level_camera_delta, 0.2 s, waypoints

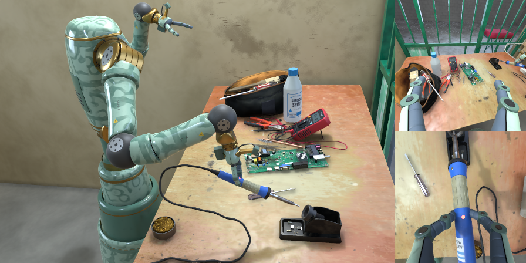R 40 574 732, 17 98 -5, -21 -1 -98, 12, tips 0 -9 95, 0 14 96. L -87 338 1291, 83 37 -42, -45 -2 -89, 83, tips 0 50 96, 0 -49 97. Camera 734, -6 50 86, 99 11 0

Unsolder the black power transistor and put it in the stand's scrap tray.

R511508498500502503488t500527479i500459458 L499500501500500500500
